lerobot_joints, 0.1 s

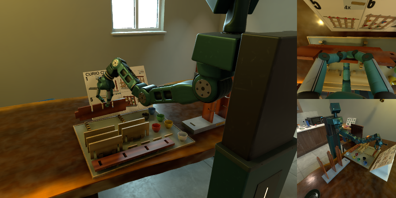R joints -13 61 60 31 -88 143, 661 200 122, 0 7 -100, -51 -86 -6, 4, tips 0 -7 148, 6 4 149, -15 8 152. Torso joints 528. Base. Camera -376 511 605, 80 -46 -39, -49 -87 2
{"j1.pos": -12.8, "j2.pos": 60.7, "j3.pos": 59.7, "j4.pos": 31.0, "j5.pos": -88.5, "j6.pos": 142.6, "grip.pos": 3, "thumb_x.pos": 0.0, "thumb_y.pos": -6.5, "thumb_z.pos": 147.6, "index_x.pos": 6.3, "index_y.pos": 3.6, "index_z.pos": 148.8, "middle_x.pos": -14.7, "middle_y.pos": 8.5, "middle_z.pos": 152.3, "t1.pos": 528.2, "forward.pos": 0.0, "left.pos": 0.0, "turn_left.pos": 0.0}

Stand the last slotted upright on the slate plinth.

{"j1.pos": -12.7, "j2.pos": 61.8, "j3.pos": 66.9, "j4.pos": 29.2, "j5.pos": -94.5, "j6.pos": 142.5, "grip.pos": 13, "thumb_x.pos": 0.0, "thumb_y.pos": 10.5, "thumb_z.pos": 135.6, "index_x.pos": -20.7, "index_y.pos": -12.4, "index_z.pos": 124.8, "middle_x.pos": 21.3, "middle_y.pos": -12.5, "middle_z.pos": 123.3, "t1.pos": 528.2, "forward.pos": 0.0, "left.pos": 0.0, "turn_left.pos": 0.0}
